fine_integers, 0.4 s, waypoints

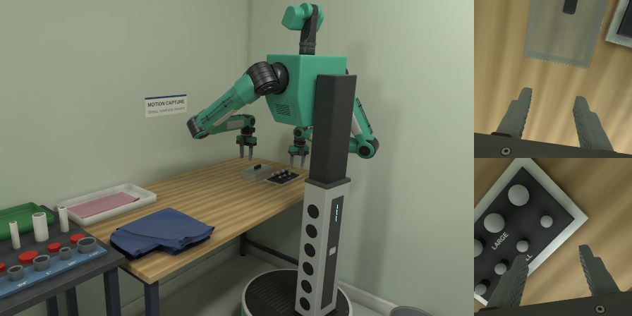R 292 -275 88, 10 -5 -99, -43 -90 0, 57. L 443 -7 146, -1 0 -100, -97 -24 1, 47. Base. Camera -1027 1310 702, 73 -62 -27, -64 -77 3
29169,-27492,8844,30305,-6880,1682,5710,44265,-673,14641,24745,-19288,-84,4660,0,0,0

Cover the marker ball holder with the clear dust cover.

25544,-33432,9445,30690,-5125,2084,9146,45052,-4924,13889,24626,-19431,-17,4660,5,-13,-1
